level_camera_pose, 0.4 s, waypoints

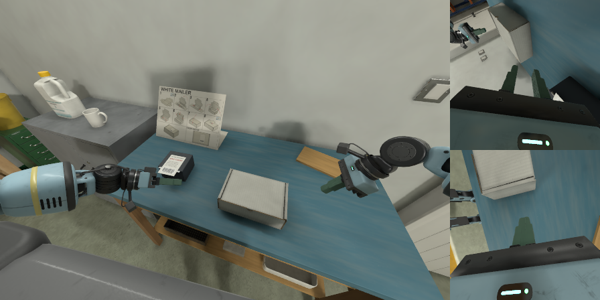R 332 419 287, -41 90 13, 33 1 94, 0. L -175 451 337, 90 38 21, -43 73 52, 30. Base. Camera 563, 0 66 75, 100 0 0
R583605322459590513533501594000 L456613334590538521457573552030 B500500500

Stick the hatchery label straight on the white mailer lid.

L440616341589524539466592520030
